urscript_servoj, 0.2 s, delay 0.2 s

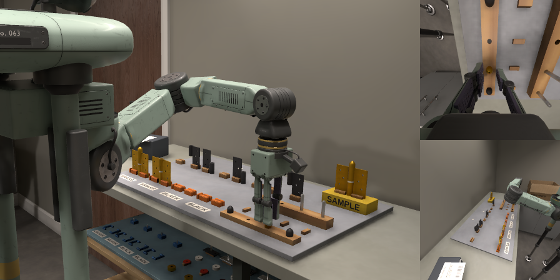R joints -19 109 79 121 69 89 -8, 504 -281 61, 0 0 -100, 99 -10 0, 27. Torso joints 618. Base. Camera -294 -798 425, 74 64 -21, 66 -75 2
servoj([-0.3250, 1.8995, 1.3834, 2.1109, 1.1960, 1.5606, -0.1417])
rq_move(198)
set_torso([0.618])
set_base([0.000, 0.000, 0.0000])

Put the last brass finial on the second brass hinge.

servoj([-0.3261, 1.8841, 1.4116, 2.1286, 1.2264, 1.5365, -0.1479])
set_base([0.000, 0.000, -0.0001])
